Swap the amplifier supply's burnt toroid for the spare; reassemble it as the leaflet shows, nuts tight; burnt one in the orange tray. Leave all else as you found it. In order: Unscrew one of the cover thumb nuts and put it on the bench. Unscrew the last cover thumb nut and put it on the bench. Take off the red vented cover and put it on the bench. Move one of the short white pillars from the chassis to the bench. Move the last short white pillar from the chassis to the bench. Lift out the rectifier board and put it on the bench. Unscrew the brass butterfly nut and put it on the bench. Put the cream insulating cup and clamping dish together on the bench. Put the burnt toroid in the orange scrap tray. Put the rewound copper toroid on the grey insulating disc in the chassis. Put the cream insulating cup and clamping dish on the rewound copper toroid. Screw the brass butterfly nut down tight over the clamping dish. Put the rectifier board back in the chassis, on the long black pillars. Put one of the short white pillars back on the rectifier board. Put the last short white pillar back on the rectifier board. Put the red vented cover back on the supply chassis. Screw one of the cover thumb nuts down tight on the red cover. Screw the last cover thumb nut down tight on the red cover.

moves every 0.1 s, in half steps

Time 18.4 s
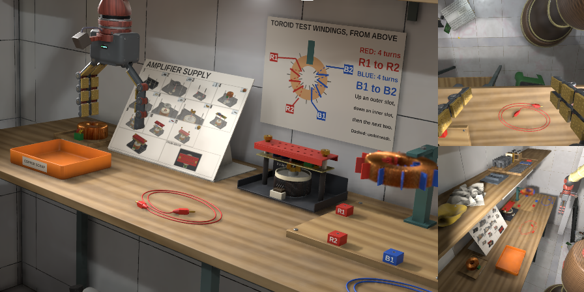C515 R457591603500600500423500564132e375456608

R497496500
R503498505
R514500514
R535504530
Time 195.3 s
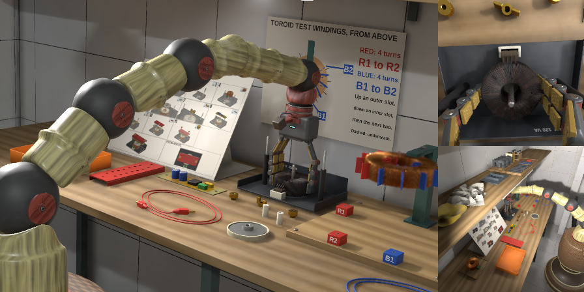C515 R559647698499600499425500566095e490563620

R508492506
hold
R508490506
hold
R506488505
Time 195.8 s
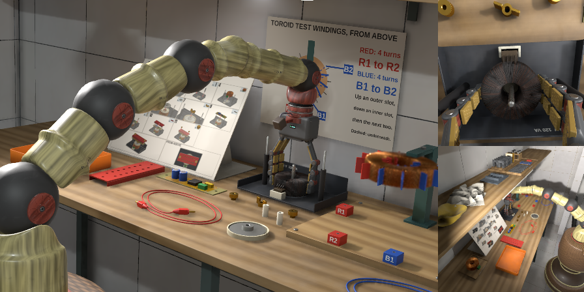C515 R559647698499600499425500566095e491564621

hold
R506486505
R506484505
R505482504
hold
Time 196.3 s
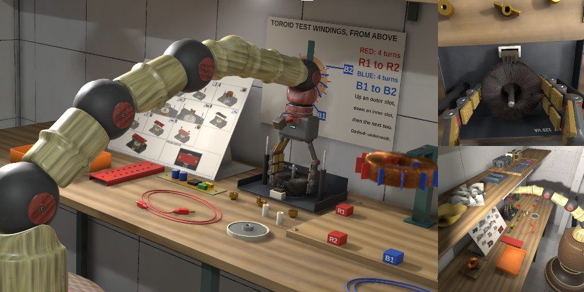C515 R559647698499600499425500566095e490563620

R505480504
R505478504
hold
R505474504
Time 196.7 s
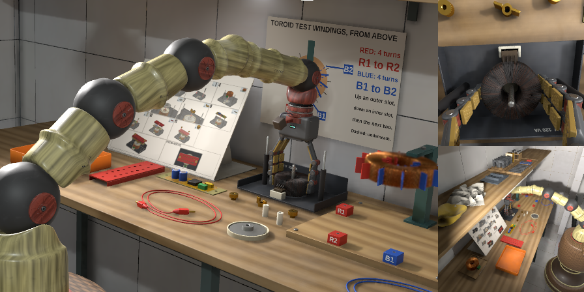C515 R559647698499600499425500566095e490563620

R506472502
R504466501
R503460500
R501452498
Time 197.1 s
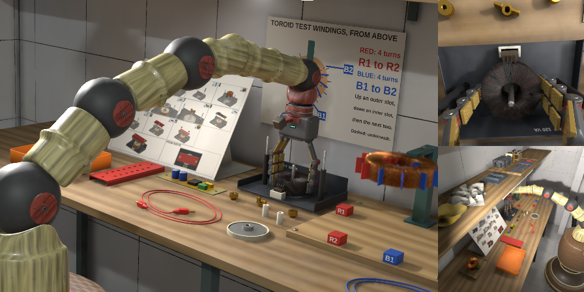C515 R559646698499600499425500566095e490562620

R500448497
R500456497
hold
R500472500
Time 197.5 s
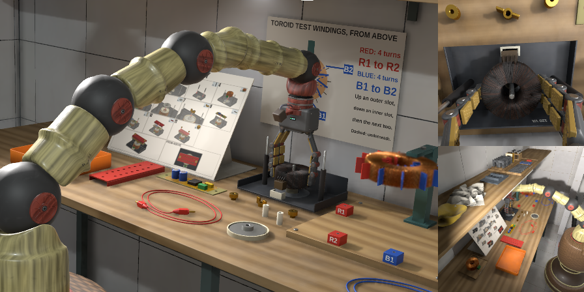C515 R559642698500600500425500566095e489559618

hold
hold
R497470495
R498452496
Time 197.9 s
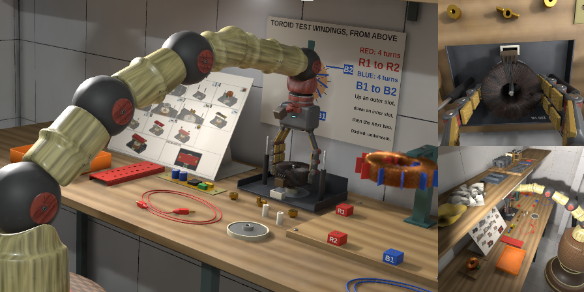C515 R559640698500600500425500566095e489559619

R498418496
R498398496
R495402493
R489426488
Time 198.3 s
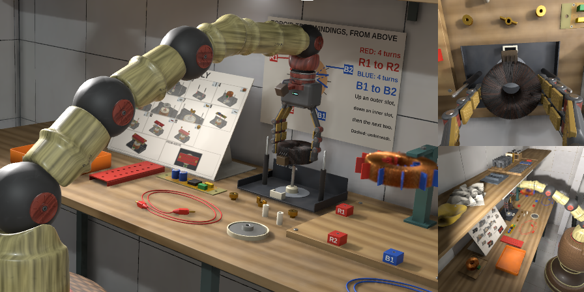C515 R559626698500600500425500566095e488556618

R471466472
R451488456500498500500
R425504440
R409504440500496500500
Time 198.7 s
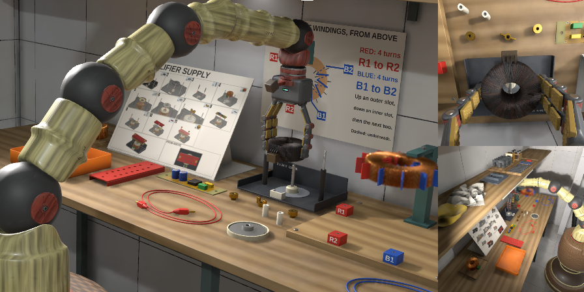C515 R552623692500600501424500565095e480542610

R399506450
R398508462499496502500
R397510469
R396510470497496503500
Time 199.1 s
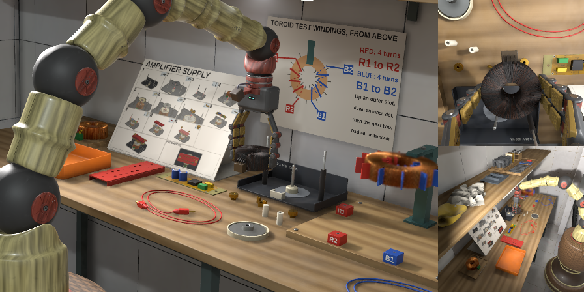C515 R532627683501600501423500563095e466529600

R396506470
R396506470499498502500
R399506470499498502500
R404506469499496502500
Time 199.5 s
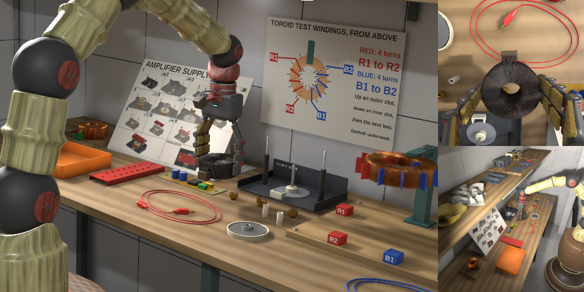C515 R508632677501600500422501562095e454522594

R426502477
R453498485
R481492492
R495488496
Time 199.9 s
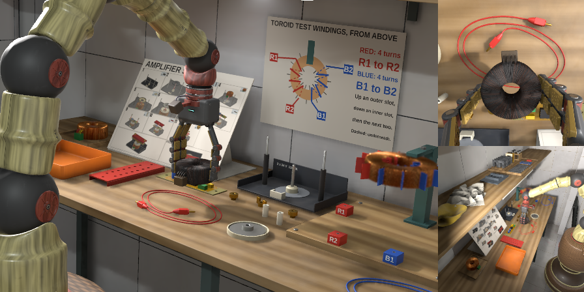C515 R497635674501600500421501561095e449520590

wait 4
R500486497
hold
hold
B500502500
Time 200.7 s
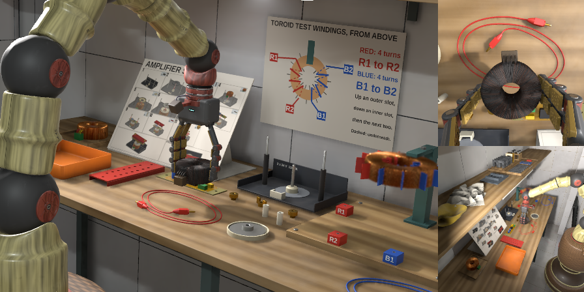C515 R497634674500600500421500561095e449520590

B501509500
B501519500
R497486500 B502529500
B503538500
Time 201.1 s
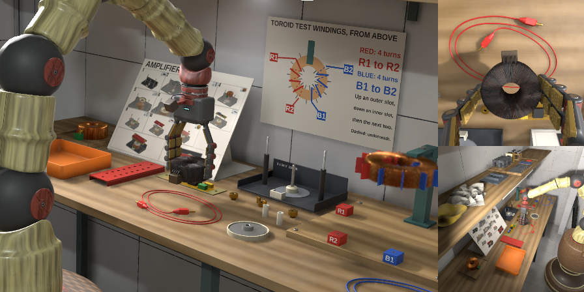C515 R492634678500600500421500561095e444520595

B503547500
B504555500
B504562500
B505567500
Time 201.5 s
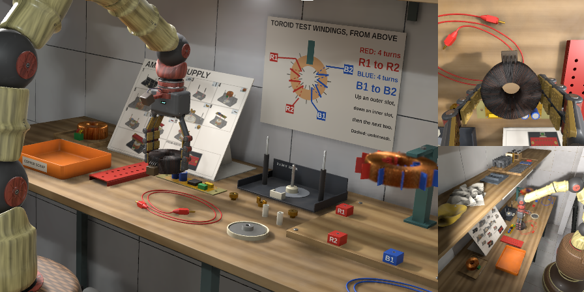C515 R476634693500600500421500561095e428520610

B505571501
B505573501
B505573500
B505572500
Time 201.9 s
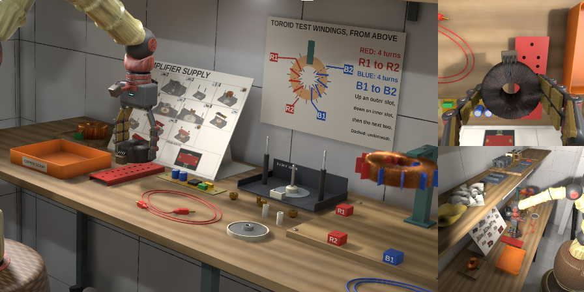C515 R455634714500600500421500561095e407520630

B504570500
B504566500
B504560500
B504553500
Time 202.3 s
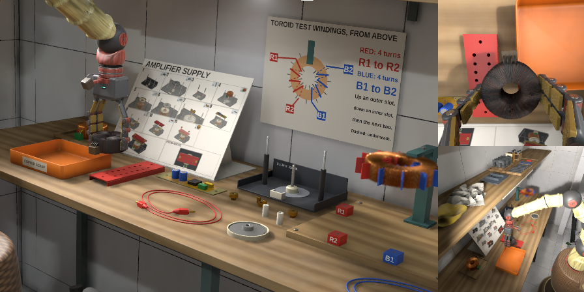C515 R435634732501600500421501561095e388520649

B503545500
B503536500
B502526500
B501516500
